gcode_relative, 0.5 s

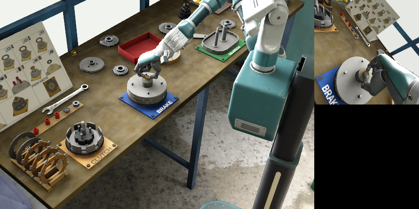R 499 -101 956, 0 -1 -100, 98 19 0, 7, tips 17 31 107, 18 61 108, 7 45 63, -10 42 56, -22 42 51. Base. Camera -76 1145 2044, 29 -69 -67, -91 -42 3

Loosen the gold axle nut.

G91 G1 X0.0 Y0.2 Z0.3 A0.0 B-0.2 C25.4 S0.0
M100 (thumb) -0.5 -9.6 4.9
M100 (index) -2.4 11.0 6.0
